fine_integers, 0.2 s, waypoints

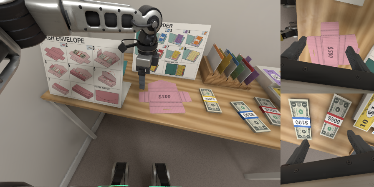R 364 -599 924, 0 0 -100, 36 -93 0, 92. L 452 -14 919, -1 0 -100, 97 -25 -1, 95. Base. Camera 118 1 1199, 66 1 -75, 2 -100 0
36411,-59930,92445,-30876,-5778,8,9200,45197,-1439,91917,-24804,-19149,38,9500,0,0,0

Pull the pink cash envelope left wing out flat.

37543,-61710,89445,-31407,493,7,9200,45701,-2129,88017,-22988,-21375,-60,9500,-17,1,-3
